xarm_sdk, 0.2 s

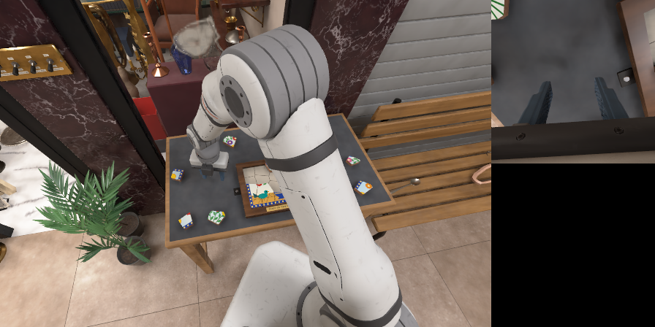R 291 455 64, 1 0 -100, 32 -95 0, 51. Base. Head 26 57. Camera -13 181 739, 49 24 -84, 44 -90 0
arm.set_servo_cartesian([290.7, 455.0, 63.6, 180.0, -0.4, 18.4])
arm.set_gripper_position(394)
base.move(0.0, 0.0, 0.0)
head.move(26.4, 56.6)

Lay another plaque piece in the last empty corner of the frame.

arm.set_servo_cartesian([275.8, 510.0, 62.4, 180.5, -0.4, 18.9])
base.move(0.1, 0.0, 0.0)
head.move(26.2, 56.6)
